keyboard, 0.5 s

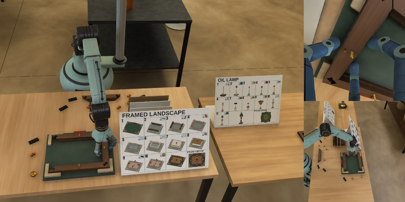R -140 1187 954, 2 100 1, -99 2 -16, 52, tips 0 -35 147, 29 16 146, -29 17 146. Base. Camera 1221, 5 67 74, 100 -8 0

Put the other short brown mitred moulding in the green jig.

> r3 index 0 0 1 middle 0 1 1
